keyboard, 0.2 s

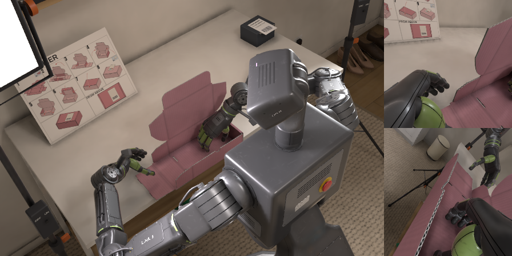R -17 1199 1078, -10 99 12, -84 -1 -55, 60, tips 15 11 125, 21 86 126, 4 85 126, -13 85 122, -27 87 109. L -259 1169 976, 68 68 28, 38 0 -92, 80, tips 15 1 124, 21 -94 125, 4 -94 126, -12 -95 122, -27 -95 107. Base. Camera 2017, -6 72 70, 100 9 0

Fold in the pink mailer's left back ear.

R> z7 index 0 2 -1 L> x1
